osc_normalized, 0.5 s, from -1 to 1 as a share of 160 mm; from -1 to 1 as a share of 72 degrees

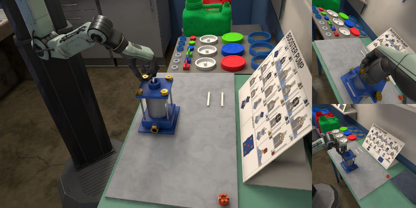R 351 276 1004, -1 -1 -100, 22 97 -1, 15, tips 14 40 147, 31 74 149, 8 74 150, -13 48 76. Base. Camera 1186 -53 1548, -73 31 -61, 48 87 -13

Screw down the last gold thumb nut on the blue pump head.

[-0.005, 0.002, 0.003, 0.003, -0.001, -0.419, 1.00, 0.018, 0.008, 0.000, -0.001, -0.007, -0.001, -0.003, -0.014, -0.010, 0.000, 0.008, -0.033, 0.000, 0.000, 0.000]
